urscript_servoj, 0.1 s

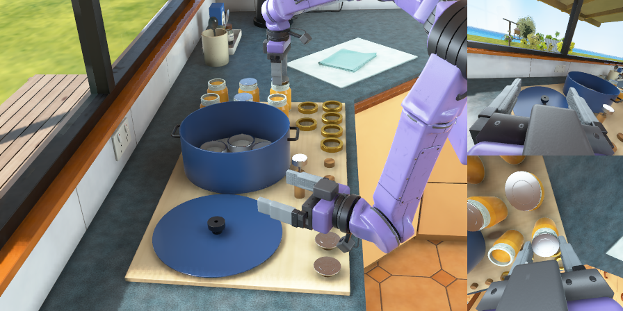R joints 118 74 54 93 -53 -98 61, 496 -451 124, 0 0 -100, -25 -97 0, 53. L joints 147 30 -23 131 -95 93 -26, 496 289 210, 86 -50 0, -50 -86 0, 94. Torso joints 830. Base. Camera 481 1163 817, 9 -85 -51, -100 -7 -6
servoj([2.0646, 1.2860, 0.9478, 1.6273, -0.9221, -1.7062, 1.0663]) # right
rq_move(110) # right
servoj([2.5613, 0.5292, -0.3929, 2.2827, -1.6506, 1.6222, -0.4529]) # left
rq_move(0) # left
set_torso([0.830])
set_base([0.000, 0.000, 0.0000])

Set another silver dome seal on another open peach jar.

servoj([2.0545, 1.2855, 0.9424, 1.6278, -0.9349, -1.6846, 1.0575]) # right
rq_move(140) # right
set_base([0.000, 0.000, -0.0001])
